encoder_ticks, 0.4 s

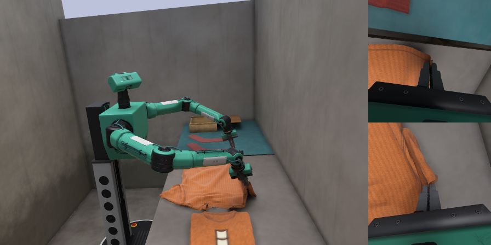R joints 85 43 -97 77 94 -52 -50, 759 -266 104, 33 30 -90, 94 -20 28, 3. L joints 88 42 -103 81 -100 64 -47, 731 294 88, 26 0 -97, 97 0 26, 4. Torso joints 638. Base. Camera 615 -1558 840, -12 95 -28, 99 10 -8
3013,2543,941,2919,3113,1452,1480,3,3052,2525,874,2968,912,2778,1511,4,638,0,0,2048

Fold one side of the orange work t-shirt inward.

3025,2606,925,3040,3060,1468,1430,2,3056,2584,864,3084,827,2743,1598,0,638,0,0,2048
